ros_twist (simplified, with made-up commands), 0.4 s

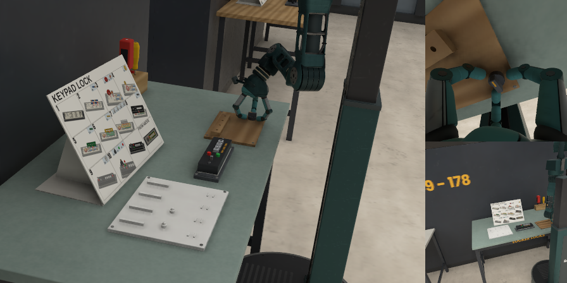R 225 -138 12, 0 0 -100, -84 -54 0, 40, tips 0 -29 137, 25 14 136, -25 14 137. Base. Camera 1 1753 744, 17 -90 -40, -97 -22 9

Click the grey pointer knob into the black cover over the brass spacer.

twist: {linear: {x: 0.000, y: 0.000, z: 0.000}, angular: {x: 0.00, y: 0.00, z: 0.00}}
gripper: {position: 0.030}
thumb: {thumb_x: 0.000, thumb_y: 0.016, thumb_z: -0.001}
index: {index_x: -0.010, index_y: -0.005, index_z: 0.000}
middle: {middle_x: 0.010, middle_y: -0.007, middle_z: 0.000}
cmd_vel: {linear: {x: 0.000, y: 0.000}, angular: {z: 0.000}}
